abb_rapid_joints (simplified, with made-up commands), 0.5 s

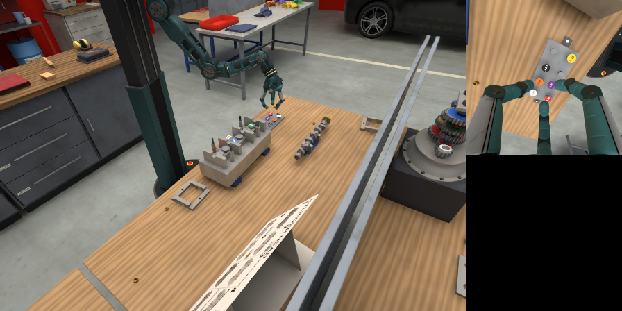R joints -7 29 80 -21 -75 -149, 596 29 130, 0 0 -100, -91 42 0, 41, tips 0 -29 152, 25 15 152, -25 14 153. Torso joints 771. Base. Camera 791 -1145 799, -26 72 -65, 95 30 -6
MoveAbsJ [-7.5,29.4,80.5,-21.0,-75.5,-148.8], v10, fine, tool0;
g_MoveTo 41.5;
Set_thumb [0.0,-29.2,152.4];
Set_index [25.2,14.5,152.4];
Set_middle [-25.1,14.5,152.6];
Set_torso [770.7];
Set_base [0.0,0.0,0.0];

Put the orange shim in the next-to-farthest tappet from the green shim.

MoveAbsJ [-10.6,30.8,59.5,-22.5,-56.4,-143.5], v200, fine, tool0;
g_MoveTo 41.7;
Set_thumb [0.0,-29.1,152.5];
Set_index [24.7,14.3,152.9];
Set_middle [-25.0,14.1,152.4];
